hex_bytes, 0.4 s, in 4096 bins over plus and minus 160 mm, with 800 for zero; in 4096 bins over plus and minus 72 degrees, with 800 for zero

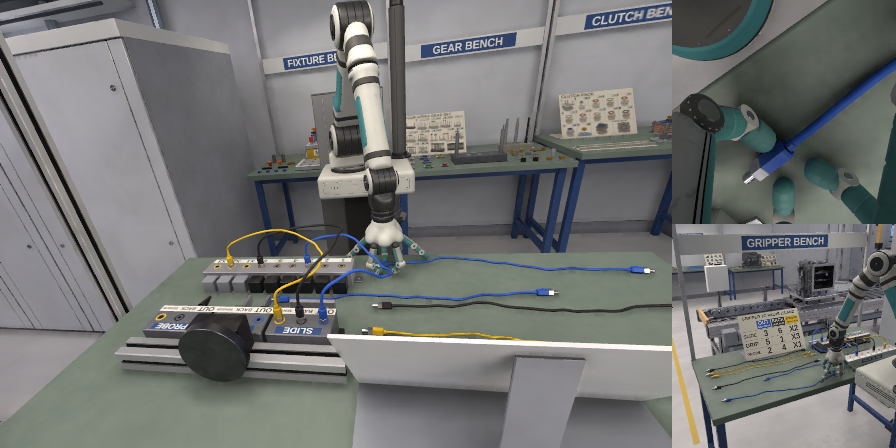R 88 471 726, 0 100 0, -10 0 -99, 34, tips 0 -24 133, 112 -36 130, 14 20 133, -16 22 134, -111 -37 130. Base. Camera 473, -4 41 91, 99 11 0

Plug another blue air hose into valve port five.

7FA7E480A8027FE7D5CC5800800800800800800800800800800800800800800800800800800
